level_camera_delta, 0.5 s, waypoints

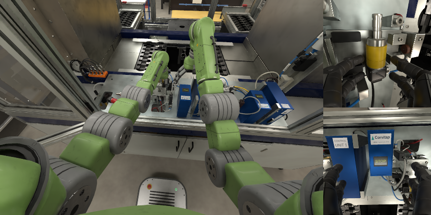R 154 459 508, 0 100 0, -100 0 9, 126, tips 18 -74 147, 18 74 147, -18 74 147, -18 -74 147. L 24 609 687, 12 92 38, 8 -39 92, 50, tips 18 33 147, 18 -33 147, -18 -33 147, -18 33 147. Camera 705, 0 82 58, 100 0 0

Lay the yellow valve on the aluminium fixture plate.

R501500500 L500502500500500500490t500495500i500505500m500505500r500495500
